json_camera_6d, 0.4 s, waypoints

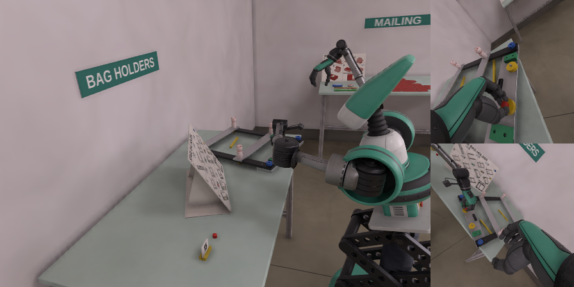R 586 -331 1688, 7 92 39, -100 6 3, 45, tips 15 17 124, 21 76 125, 4 76 125, -13 77 122, -28 79 109. L 354 43 1620, 11 91 39, -9 40 -91, 8, tips 15 -35 124, 23 -58 125, 6 -57 125, -10 -43 56, -22 -42 51. Base. Camera 753, -8 -92 -39
{"right": {"position": [0.586, -0.331, 1.688], "rotation": [-0.007, 0.387, -0.922, -0.997, 0.062, 0.034], "gripper": 0.045, "thumb": [0.015, 0.017, 0.124], "index": [0.021, 0.076, 0.125], "middle": [0.004, 0.076, 0.125], "ring": [-0.013, 0.077, 0.122], "little": [-0.028, 0.079, 0.109]}, "left": {"position": [0.354, 0.043, 1.620], "rotation": [0.990, -0.064, -0.126, -0.090, 0.404, -0.911], "gripper": 0.008, "thumb": [0.015, -0.035, 0.124], "index": [0.023, -0.058, 0.125], "middle": [0.006, -0.057, 0.125], "ring": [-0.010, -0.043, 0.056], "little": [-0.022, -0.042, 0.051]}, "base": [0.000, 0.000, 0.000]}

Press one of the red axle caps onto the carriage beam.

{"right": {"position": [0.585, -0.331, 1.689], "rotation": [-0.008, 0.386, -0.922, -0.997, 0.063, 0.035], "gripper": 0.045, "thumb": [0.015, 0.017, 0.124], "index": [0.021, 0.076, 0.125], "middle": [0.004, 0.076, 0.125], "ring": [-0.013, 0.077, 0.122], "little": [-0.028, 0.079, 0.109]}, "left": {"position": [0.354, 0.052, 1.624], "rotation": [0.990, -0.064, -0.126, -0.090, 0.398, -0.913], "gripper": 0.000, "thumb": [0.017, -0.056, 0.116], "index": [0.022, -0.048, 0.122], "middle": [0.006, -0.048, 0.121], "ring": [-0.010, -0.043, 0.056], "little": [-0.022, -0.042, 0.052]}, "base": [0.000, 0.000, 0.000]}
